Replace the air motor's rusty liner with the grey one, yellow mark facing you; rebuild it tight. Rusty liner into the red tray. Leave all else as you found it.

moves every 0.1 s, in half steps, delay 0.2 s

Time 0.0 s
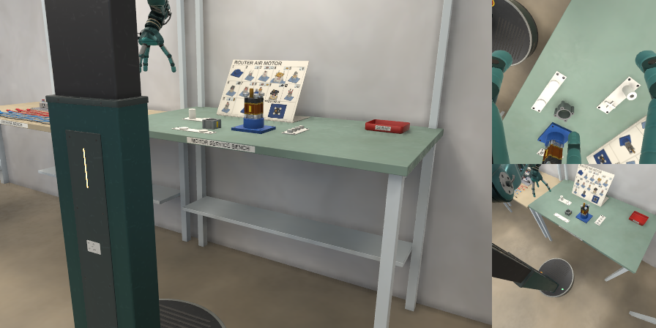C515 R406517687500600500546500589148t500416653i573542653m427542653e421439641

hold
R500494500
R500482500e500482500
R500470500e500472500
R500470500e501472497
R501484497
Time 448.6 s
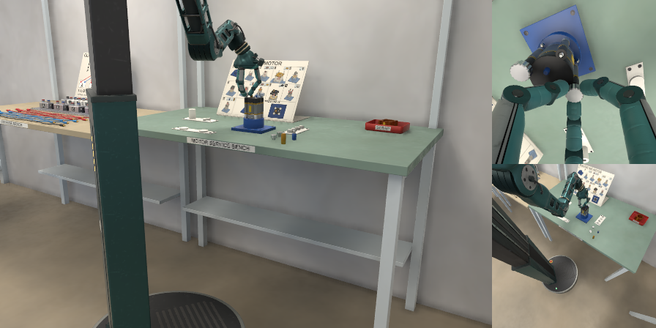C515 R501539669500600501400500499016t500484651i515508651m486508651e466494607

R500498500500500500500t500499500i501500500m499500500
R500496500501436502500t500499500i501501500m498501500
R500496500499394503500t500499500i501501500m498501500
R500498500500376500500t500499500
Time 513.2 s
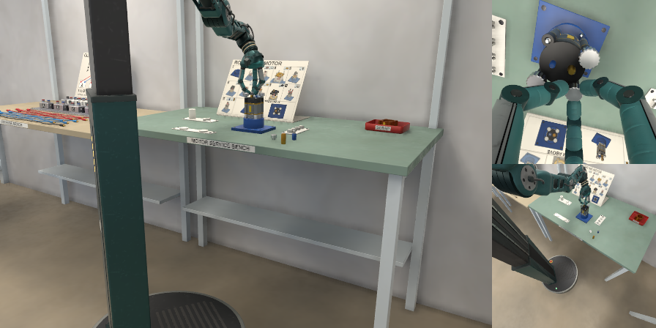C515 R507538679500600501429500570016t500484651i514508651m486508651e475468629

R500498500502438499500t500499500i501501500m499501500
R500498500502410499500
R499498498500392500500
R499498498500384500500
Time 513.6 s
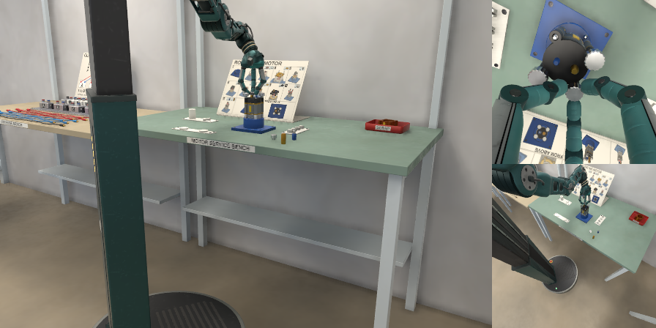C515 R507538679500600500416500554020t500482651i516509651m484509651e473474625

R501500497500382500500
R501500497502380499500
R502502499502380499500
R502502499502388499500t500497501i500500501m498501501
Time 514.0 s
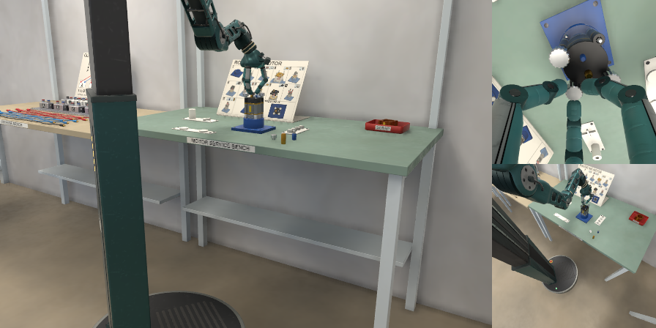C515 R507538679499600499402499479021t500482651i516509651m484509651e470488613

R502502499502430499500i498499501
R500504500502476499500
R498502501501502502500t500503499i497499498m504498498
R498502501499514503500t500508497i492495495m511494495
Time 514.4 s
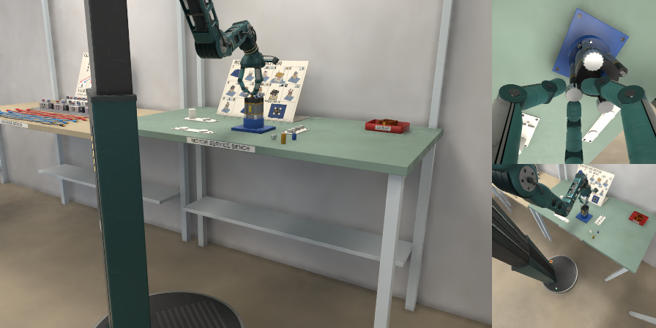C515 R508538679500600500441500419023t500480652i516509652m482510652e472494605

R500500500499552503500t500512495i486492492m516491492
R500500500500592500500t500508497i489494494m513493494
R500500500499616498500t500506497i491495495m510494495
R498500501499620498500t500507497i490494495m512493494
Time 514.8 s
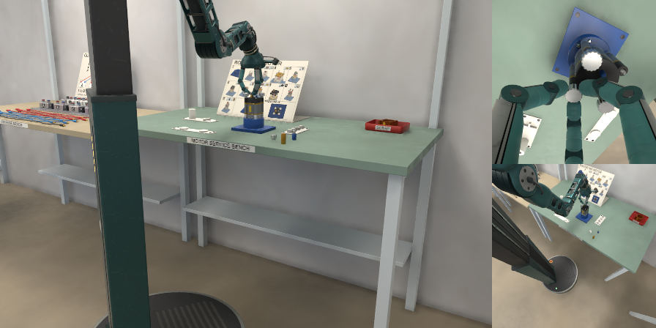C515 R507539679499600500430499428017t500483651i514508651m485509651e471493606

R501500502499622498500t500508496i488493493m514492492
R501500502500618500500t500509496i487493493
R501498502500606500500
R503498501498592501500
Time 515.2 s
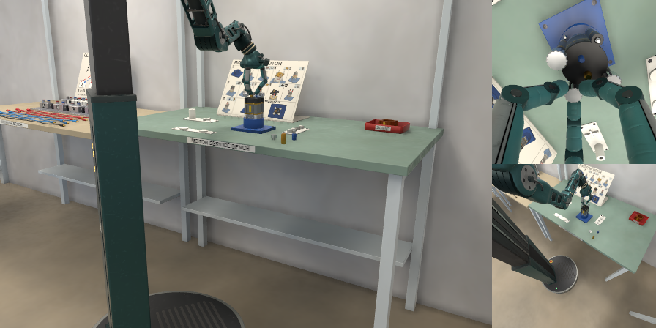C515 R507539678500600500400500492016t500483651i514508651m485509651e470485616

R503498501498576501500t500506497i491495495m510495495
Rt500502499i497498499m503498499
R502498499500500500500t500499500i501500500m499500500
R502496499501452502500t500499500m499501500
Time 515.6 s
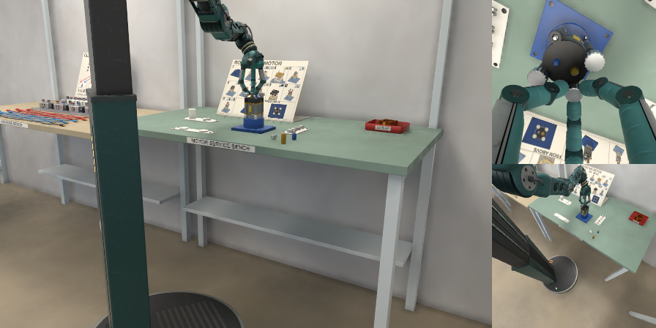C515 R507539679500600500423500564016t500484651i514508651m485508651e474470628

R500496500501418502500t500499500
R499498498500396500500i499499499
R499500498500386500500
R499500498500382500500
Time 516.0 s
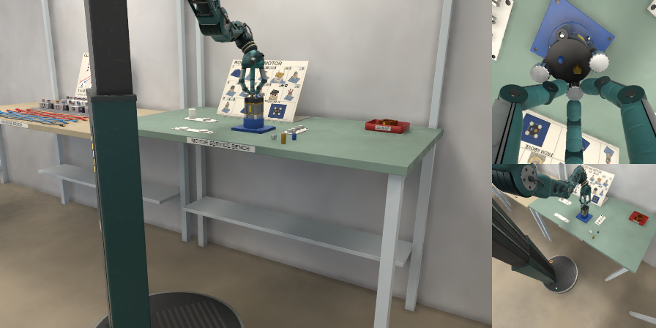C515 R507538679500600500410500544020t500482651i516509652m484509651e472477623

R502500499500380500500
R502502499502380499500
R502504499502382499500t500497501i502501501m499501501
R502502499502416499500i502501501m502499501
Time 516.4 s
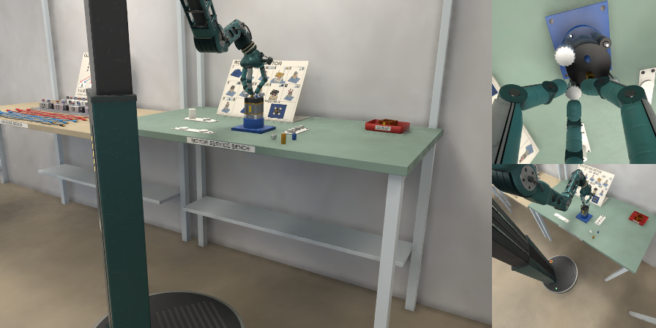C515 R507538679500600499407499464020t500481651i516509651m484509651e470490611

R502502499i502501501
R500502500501498502500t500502500i497498499m503498499
R499504498500508500500t500508498i491495496m509495495
R499502498498540501500t500512495i485491492m514492491
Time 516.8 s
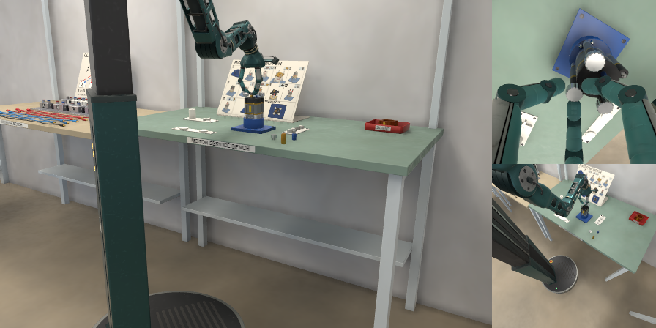C515 R508538679500600500442501419024t500479652i517510652m483510653e472494605

R499500498498582501500
R500500500500612500500t500505497i492495496m509495495
R500500500500620500500t500506497i491495495m511494494
R500500500500620500500t500507496i489494494m512493493
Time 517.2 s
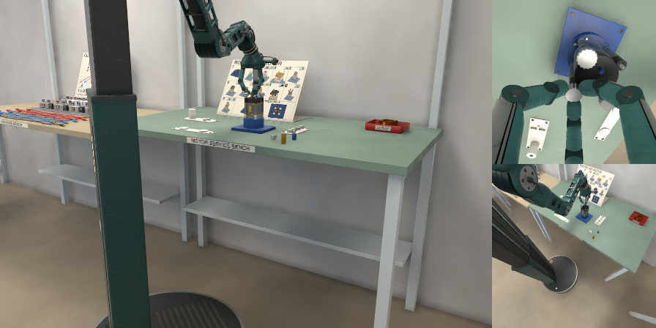C515 R507539679499600500421499438016t500483651i514508651m485508651e471492607

R501500502499620498500t500508496i488493493m513492492
R501498502499610498500
R503498501499594498500m513492493
R503498501500584500500
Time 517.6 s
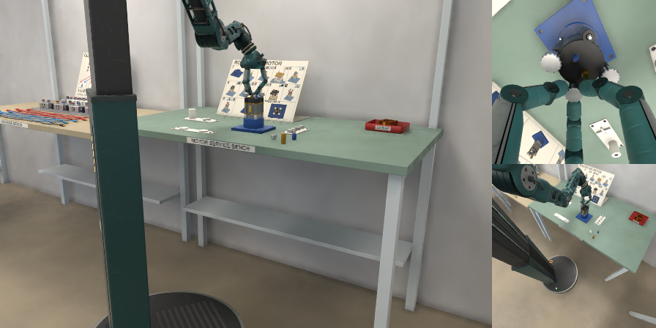C515 R507539679500600500402499518016t500483650i514508650m486508651e471483618

R502498499500556500500
R502498499500526500500
hold
R502498499501500502500
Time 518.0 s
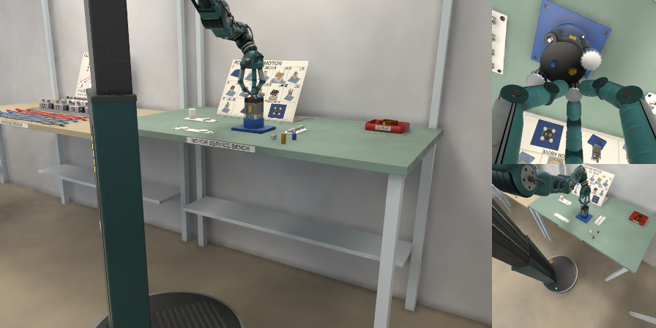C515 R507539679501600500427501569016t500483650i514508650m486508651e474468629

hold
Rt500507497i489494494m511494494
R502498499500494500500t500503499i495497498m505497498
R502498499500486500500t500499500i501500500m499500500
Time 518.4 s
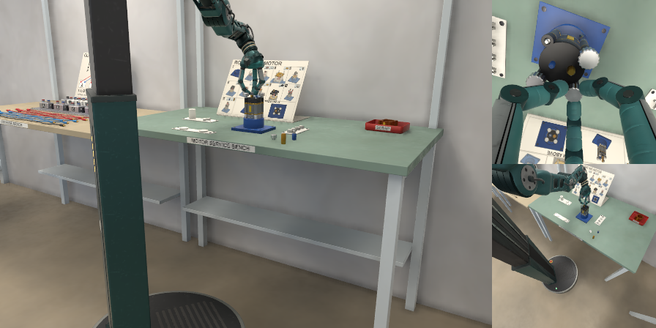C515 R507539679500600500429500571016t500483650i514508651m486508651e475467630

R500498500500458500500
R501496502502426499500
R500498500503402501500
R499498498500390500500
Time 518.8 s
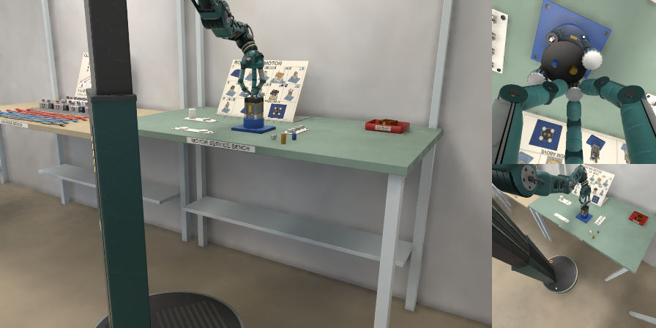C515 R507538679500600500421500561020t500482651i516509651m484509651e474471627

R501500497500384500500
R501500497500380500500i498499499
R501500497500380500500
R502502499502380499500i498499499
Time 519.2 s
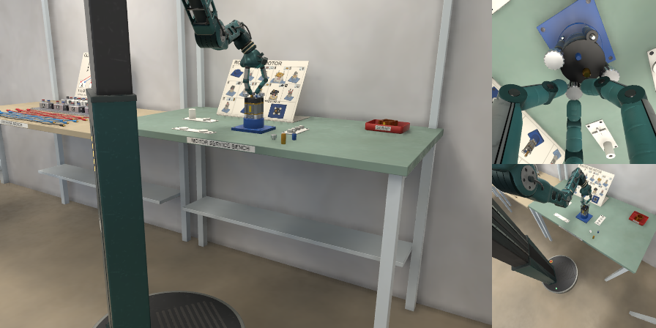C515 R507538679500600500400500491020t500482651i516509651m484509651e470487615

R500504500502402499500m503498499
Rt500505499i492496497m509495496
R500504500501488502500t500509496i487492493m515492492
R500504500501504502500t500509496
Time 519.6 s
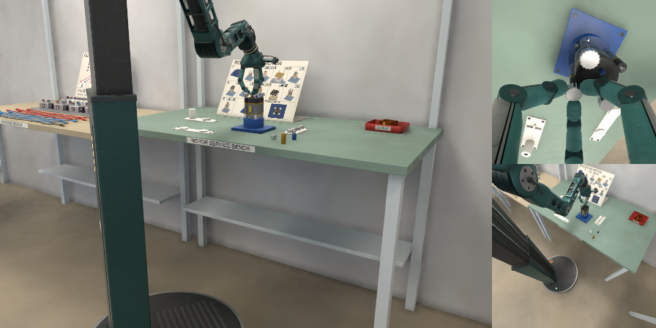C515 R507538679500600500432500427020t500482651i515509651m484509651e471493605

R500502500501528502500
R500502500500570500500
R500502500498604501500t500506498i491495496m511494495
R500502500500618500500t500505498i493496497m509495496
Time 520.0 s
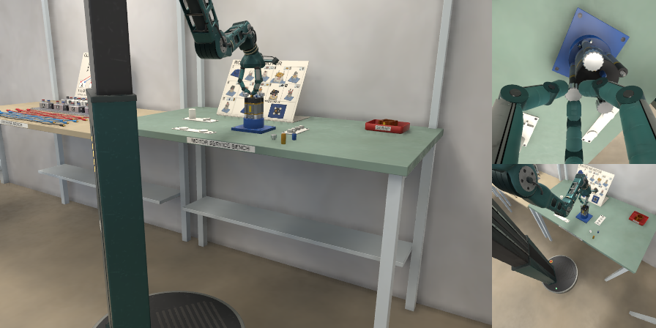C515 R507538678500600500436500423016t500483650i513508650m485509651e471494605

R501502502500620500500t500506497i491495496m511494495
R501502502500620500500t500508496i490494494m512493493
R501502502498614501500i489493494m513492493
R501502502497600499500
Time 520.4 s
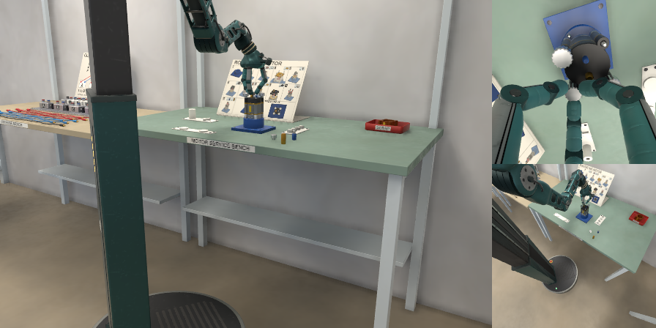C515 R507538678500600501400500490017t500483651i514508650m485509651e470487614

R503502501498588501500
R503502501500564500500t500504498i494497497m507496497
R502500499500528500500t500501500i499500500m500500501
R503500501501480502500t500499500i501500500m499500500
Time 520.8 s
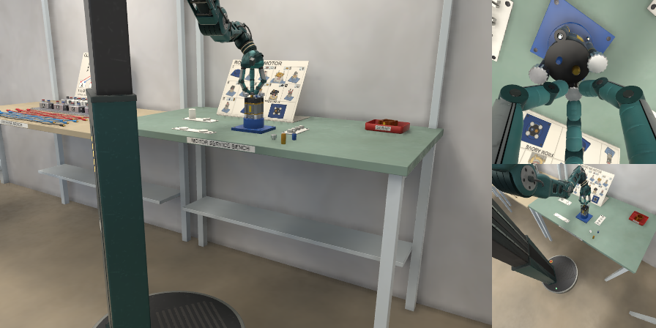C515 R507538679501600500419500558016t500483650i514508650m485508651e473473626

R503500501499436503500
R500498500501406502500i499499499
R499498498500390500500
R499498498500384500500t500501500
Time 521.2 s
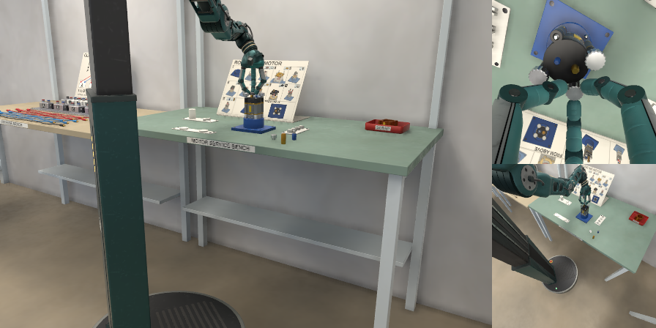C515 R507538679500600500415500553020t500482651i516509651m484509651e473474625

R499500498500380500500i497499499
R502502499502380499500
R502502499502380499500
R502502499502392499500t500496502i503502502m498501502
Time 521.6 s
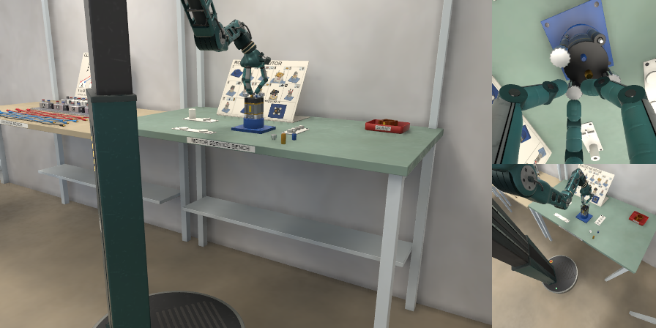C515 R507538679500600499401500487019t500482651i516509651m484509651e470488613

R502502499502436499500t500501500i497499500m504498499
R502504499500480500500t500507497i491495496m511494495
R500502500500502500500t500512495i485492492m516491491
R500502500500518500500t500508496i490494494m512493493
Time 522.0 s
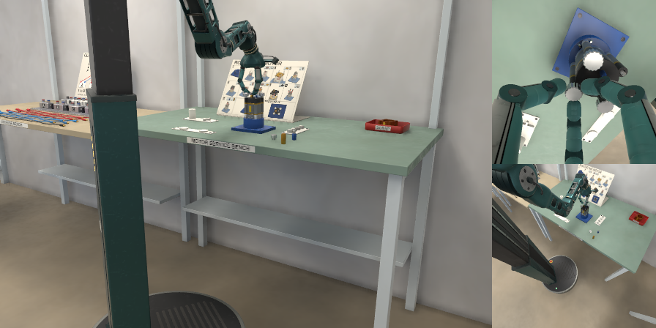C515 R508538679500600500441500419021t500480652i516509651m483510652e472494605

R500502500501556502500t500505498i492496496m509495495
R500500500499596503500
R500500500498616501500
R498502501499620498500t500506497i491495495m511494494
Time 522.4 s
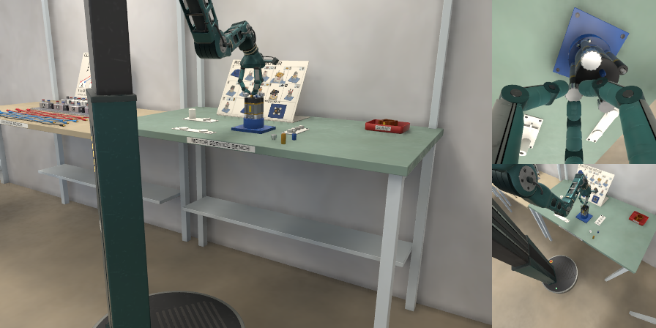C515 R507538679500600500429500430016t500483651i514508650m485509651e471493606

R499502503499620498500t500508496i489494494m513493493
R501500502500618500500t500509496i488493493m514492492
R501500502500604500500m514492493
R501500502498592501500
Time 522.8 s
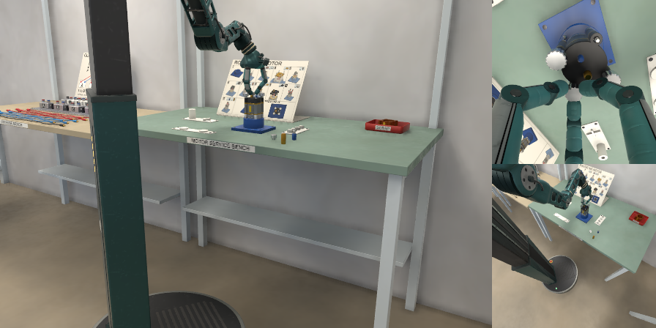C515 R507539679500600501400500505016t500484650i514508650m485509651e470485616

R503500501498574501500
R503500501500544500500
R502500499500516500500
hold
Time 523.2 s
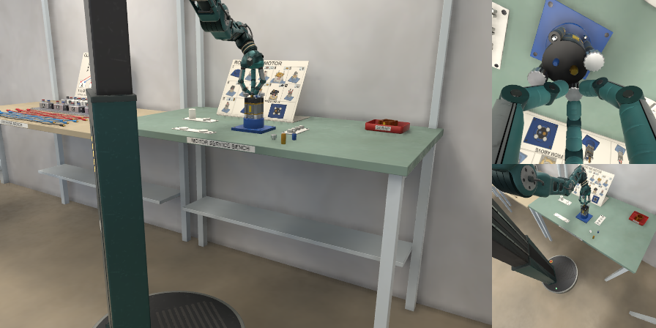C515 R507539679500600500424500565016t500484650i514508650m486508651e474470628

hold
R503500501501494502500t500507497i490494495m511494494
R502500499501482502500t500503499i496498498m504498498
R503498501501452502500t500499500i501500500m499500500
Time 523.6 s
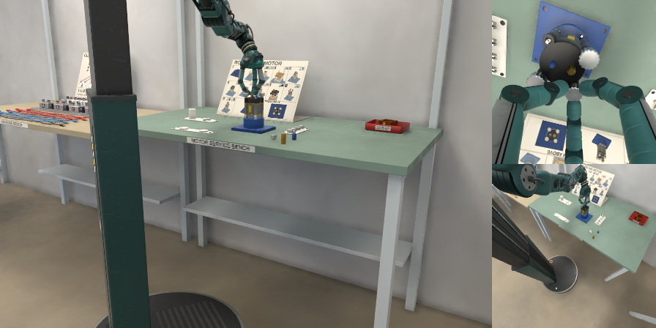C515 R507538679501600500429501570016t500484650i514508650m485508651e475467629

R501498502501420502500t500499500
R500498500501398502500m499500500
R499498498500386500500
R501498497502382499500
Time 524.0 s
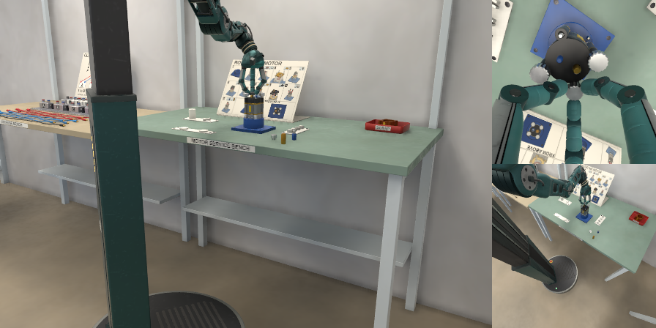C515 R507538679500600500415500553019t500483651i516509651m485509651e472476624

R501500497502380499500
R501502497502380499500
R502504499500380500500t500497501i502501501m499501501
R500504500500410500500i499499502
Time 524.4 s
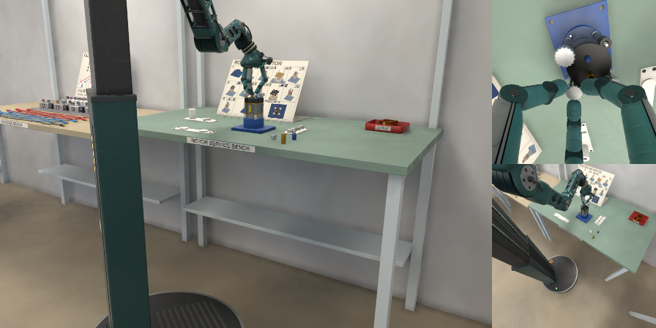C515 R507538679499600500406499467020t500482651i516509651m484509652e470490611

Rt500501500i498499500m503498499
R500504500503494501500t500507497i491495495m510494495
R500502500503508501500t500512495i486492491m516491491
R500500500500536500500t500510496
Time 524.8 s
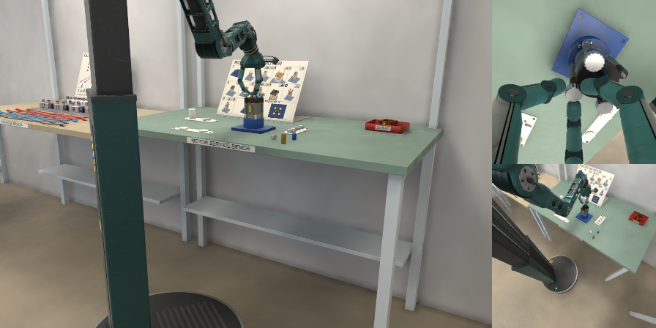C515 R507538679500600500442500419021t500480652i515509652m483510652e472494605

R500500500498578501500i488493493
R500500500498610501500
R500500500500620500500
R500500500499620498500
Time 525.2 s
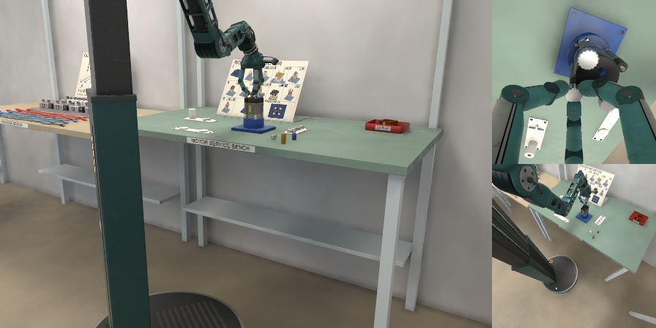C515 R507539679500600500423500437016t500484651i513508650m485509651e471493607

R501500502499620498500
R501498502500612500500
R501498502500598500500
R503498501500586500500
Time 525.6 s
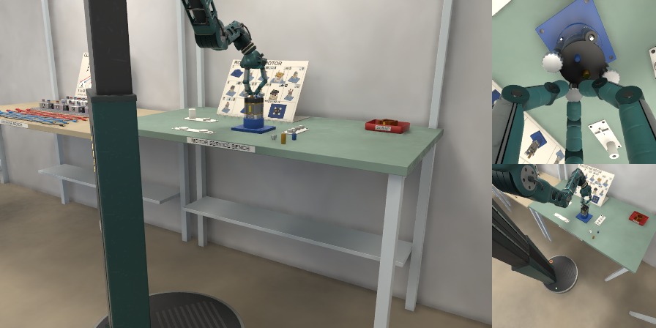C515 R507539678500600500400500505016t500484651i513508650m485509651e470483618

R503498501500560500500
hold
R503498501501506502500
hold
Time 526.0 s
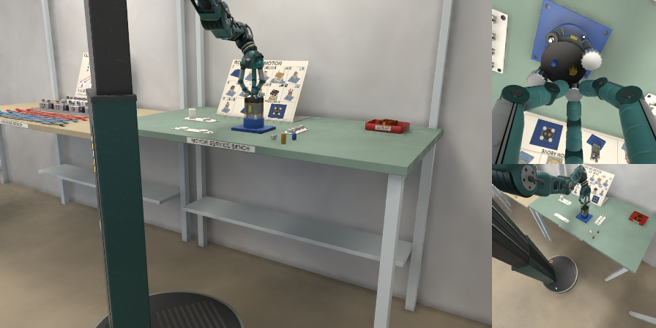C515 R507539678501600500425501566016t500484651i514508650m485508651e474469628

R503498501501500502500
hold
hold
Rt500508496i489494494m513493493
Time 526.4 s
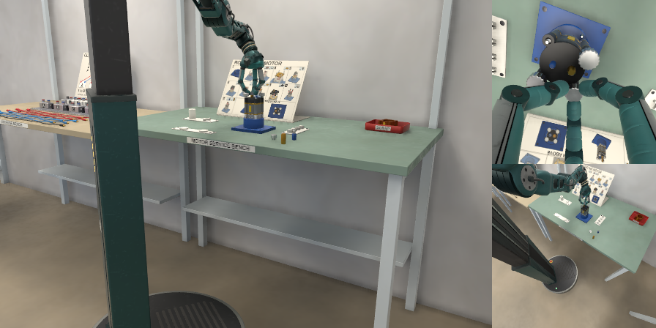C515 R507539678501600500429501570016t500484651i513508651m485509651e475467629

R501496502t500504498i495497497m506497497
R501494502t500499500i501500500m499500500
R501492502t500499500
R500482500500498500500t500499500m499500500
R503474495500494500500
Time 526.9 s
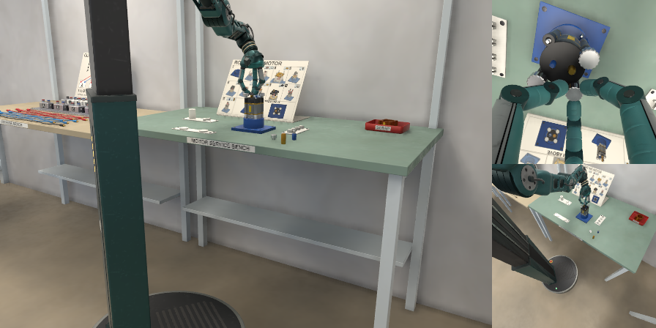C515 R507538679500600500429500570018t500483651i515508651m485509651e475467629

R508472474500490500500t500498500i502501500m498501500
R515478451500488500500t500494501i505503501m495503501
R523486425501484502500t500494501i506503501
R532492399501478502500t500495501m496502501
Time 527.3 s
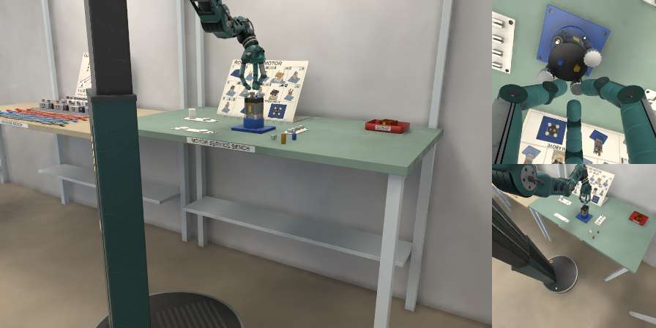C515 R509533676501600500426501567021t500481651i516509651m483510651e474472626

R536498380498476501500i503502501
R539502371498480501500
R540510373498484501500
R538524375500482500500
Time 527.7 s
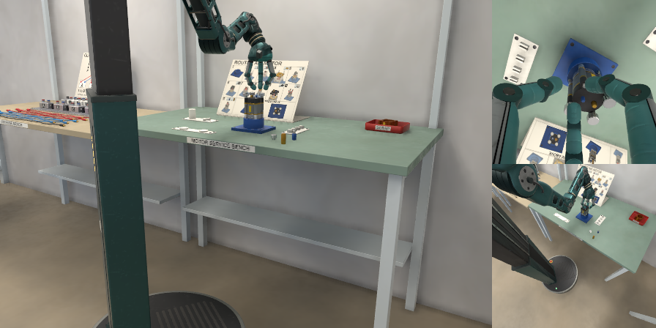C515 R515531655500600500417500556032t500475652i521512652m479512652e474490609

R535546385499476498500
R531576403497474499500
R522596427497474499500
R513604456500478500500
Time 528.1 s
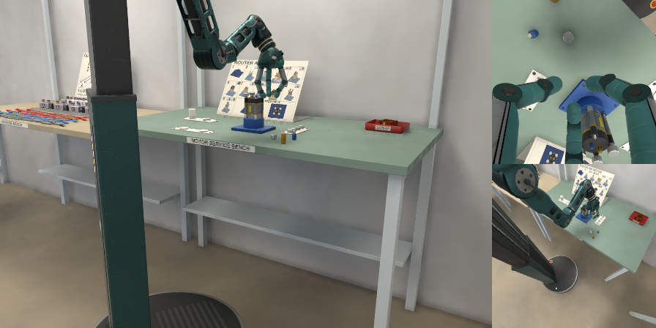C515 R523538631500600501410500543033t500475652i522513652m479512652e472502589

R506594479500482500500
R503570495499488498500
R500542500
R499518503502498499500
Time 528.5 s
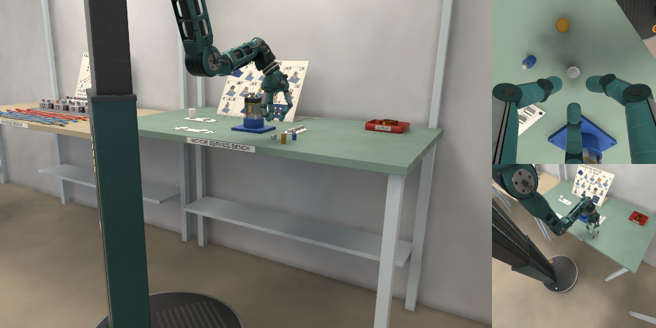C515 R525556622499600500405499531033t500475652i522513652m479512652e467506577

hold
hold
R501510497
R501524497
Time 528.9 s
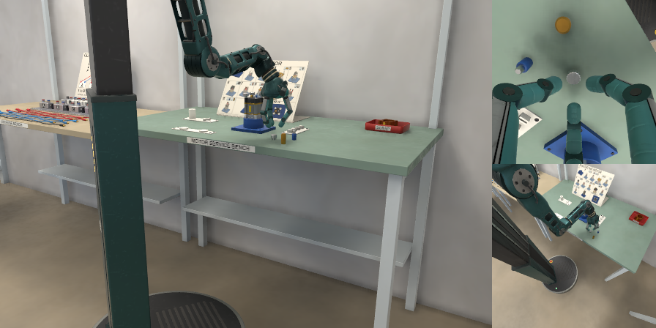C515 R525561623500600500404500528033t500475652i522513652m479512652e467507576

R502536499
R500540500
R502534499499500498500
R500526500t500502500i498499500m502499500
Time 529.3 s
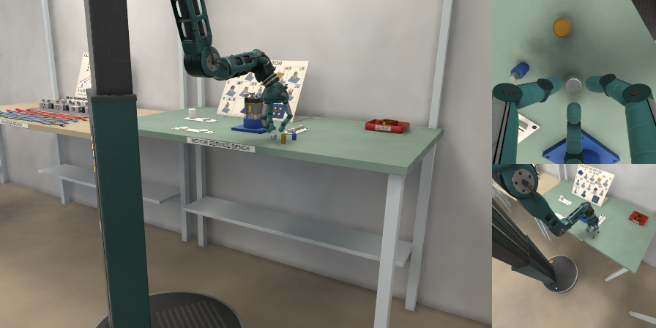C515 R525566622500600500404500528033t500475652i522513652m479512652e467507576

R500514500t500507500i496497500m504498500
R500508500t500509500
Rt500504500i496497500m504498500
Rt500503500i496497500m504498500
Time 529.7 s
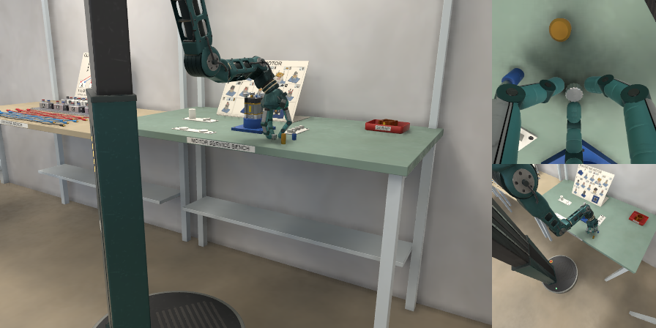C515 R526571622500600500404500528029t500478652i520512653m480511652e467507577

Ri496497500m504498500
Rt500504498i495497497m505497497
Rt500509496i489494494m511494494
Rt500513494i485491491m516491491
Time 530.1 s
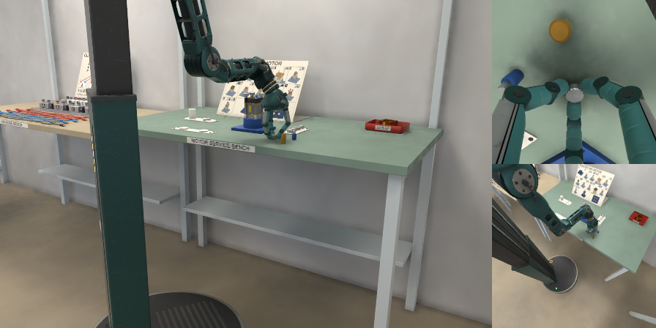C515 R526571622500600500404500528019t500483652i515509653m484509653e467507576

R500498500
R500488500500496500500t500511495m514492492
R500470500500490500500
R500442500500480500500
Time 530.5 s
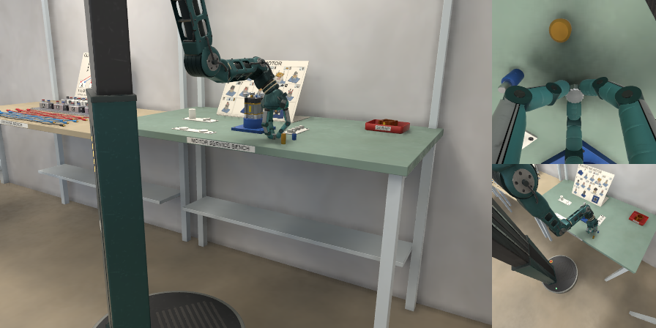C515 R526571622500600500404500528016t500485652i514508652m485508652e467507576

R500416500500470500500
R498392507500460500500
R495380516500454500500
R487382536501448502500
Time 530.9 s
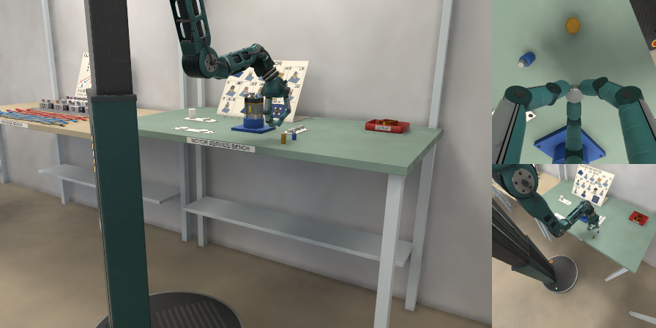C515 R526558622501600500401501512016t500485652i514508652m485508652e465507575

R479394558499442503500
R470422582498442501500
R463448603500444500500
R456476616501450502500
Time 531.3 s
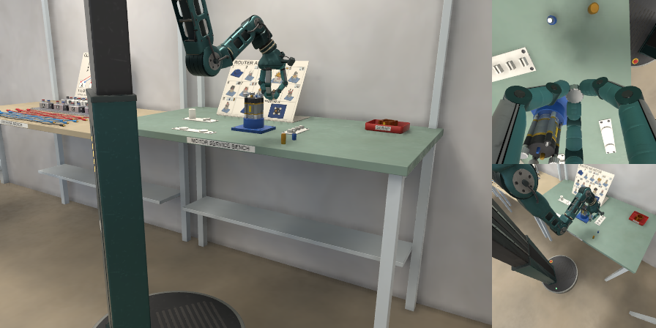C515 R522535631500600500403500474016t500485652i514508652m485508652e468506578

R457492618501454502500
R461510604500458500500
R469520584502462499500
R482528548503474501500
